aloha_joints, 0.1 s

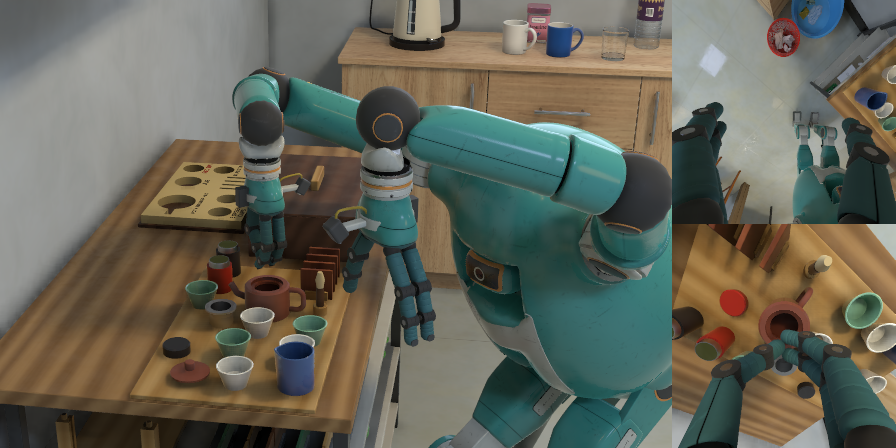R joints 122 84 -69 120 108 -95 -23, 446 -223 112, 0 0 -100, 2 100 0, 0, tips 0 -8 144, 12 5 146, -12 5 146. L joints 159 73 -103 77 -60 105 -55, 546 275 273, 0 0 -100, 0 -100 0, 126, tips 0 75 145, 12 -74 147, -12 -74 147. Torso joints 309. Base. Camera 1206 1230 876, -48 -78 -39, -85 53 0
[2.778, 1.281, -1.798, 1.341, -1.055, 1.834, -0.962, 1.00, 0.000, 0.075, 0.145, 0.012, -0.074, 0.147, -0.012, -0.074, 0.147, 2.128, 1.466, -1.199, 2.091, 1.882, -1.667, -0.409, 0.00, 0.000, -0.008, 0.144, 0.012, 0.005, 0.146, -0.012, 0.005, 0.146, 0.309, 0.000, 0.000, 0.000]

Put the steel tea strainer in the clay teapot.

[2.778, 1.281, -1.798, 1.340, -1.055, 1.834, -0.962, 1.00, 0.000, 0.075, 0.145, 0.012, -0.074, 0.147, -0.012, -0.074, 0.147, 2.124, 1.439, -1.207, 2.022, 1.861, -1.675, -0.384, 0.47, 0.000, -0.041, 0.146, 0.012, 0.039, 0.147, -0.012, 0.039, 0.147, 0.309, 0.000, 0.000, 0.000]
